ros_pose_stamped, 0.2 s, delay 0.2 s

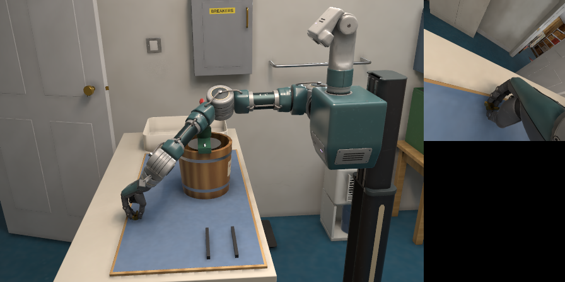R 707 13 25, 1 -1 -100, 93 -36 1, 10, tips 15 30 124, 24 56 126, 6 55 125, -10 41 65, -22 39 59. Base. Camera 482 1147 729, -3 -93 -37, -100 5 -3
pose: {position: {x: 0.7075, y: 0.0132, z: 0.0250}, orientation: {x: 0.824, y: 0.567, z: 0.000, w: 0.004}}
gripper: {position: 0.0101}
thumb: {thumb_x: 0.0148, thumb_y: 0.0303, thumb_z: 0.1245}
index: {index_x: 0.0245, index_y: 0.0562, index_z: 0.1258}
middle: {middle_x: 0.0061, middle_y: 0.0546, middle_z: 0.1252}
ring: {ring_x: -0.0103, ring_y: 0.0405, ring_z: 0.0652}
little: {little_x: -0.0216, little_y: 0.0390, little_z: 0.0590}
base: {forward: 0.0000, left: 0.0000, turn_left: 0.000}

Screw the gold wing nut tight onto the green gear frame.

pose: {position: {x: 0.7077, y: 0.0129, z: 0.0253}, orientation: {x: 0.824, y: 0.567, z: 0.001, w: 0.004}}
gripper: {position: 0.0000}
thumb: {thumb_x: 0.0159, thumb_y: 0.0438, thumb_z: 0.1217}
index: {index_x: 0.0225, index_y: 0.0482, index_z: 0.1238}
middle: {middle_x: 0.0061, middle_y: 0.0501, middle_z: 0.1232}
ring: {ring_x: -0.0103, ring_y: 0.0406, ring_z: 0.0610}
little: {little_x: -0.0206, little_y: 0.0400, little_z: 0.0560}
base: {forward: 0.0001, left: 0.0000, turn_left: 0.000}
